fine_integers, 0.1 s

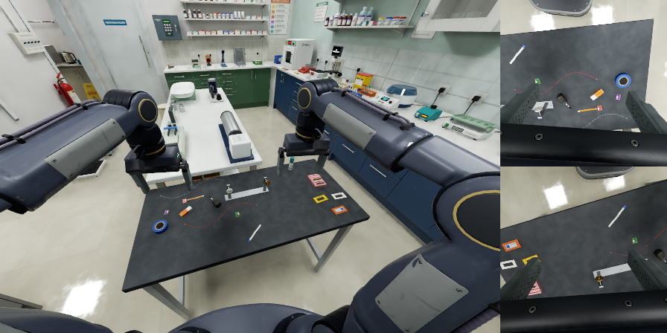R 432 -196 1199, 0 0 -100, 0 100 0, 110. L 402 192 1195, 0 0 -100, 0 100 0, 110. Base. Camera 57 -8 1540, 77 -7 -64, -9 -100 0
43209,-19609,119893,-8,-31393,-10,11000,40202,19238,119521,-1,-31391,-5,11000,0,0,0

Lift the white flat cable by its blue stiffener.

43304,-19502,119341,-421,-31583,-528,7000,40408,18171,118557,-411,-31380,0,7000,-10,18,0
